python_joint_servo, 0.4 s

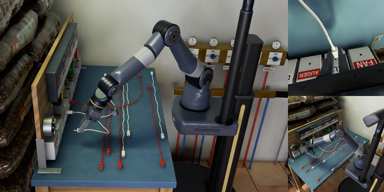R joints -37 50 66 -21 38 40, 611 348 90, 50 9 -86, -18 98 0, 13. Torso joints 484. Base. Camera 448 1558 900, -7 -88 -47, -100 4 6
arm.servo_j([-0.639, 0.867, 1.157, -0.369, 0.665, 0.702])
arm.gripper.move(0.013)
torso.move(0.484)
base.move(0.000, 0.000, 0.000)

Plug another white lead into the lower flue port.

arm.servo_j([-0.615, 1.020, 0.950, -0.421, 0.767, 0.845])
arm.gripper.move(0.000)
